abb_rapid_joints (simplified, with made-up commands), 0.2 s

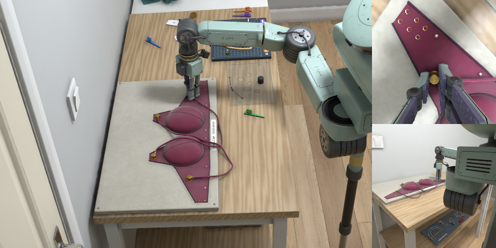R joints 91 106 -87 79 -74 95 138, 601 -446 40, 2 1 -100, -52 85 0, 13. Torso joints 575. Base. Camera 798 1261 1366, -7 -76 -65, -98 16 -8
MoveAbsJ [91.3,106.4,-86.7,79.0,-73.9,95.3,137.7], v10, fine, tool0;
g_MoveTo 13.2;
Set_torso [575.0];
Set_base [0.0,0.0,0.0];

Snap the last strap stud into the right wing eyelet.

MoveAbsJ [90.8,105.9,-88.0,79.2,-74.8,94.9,138.1], v40, fine, tool0;
g_MoveTo 7.3;
Set_base [-0.1,0.0,0.0];
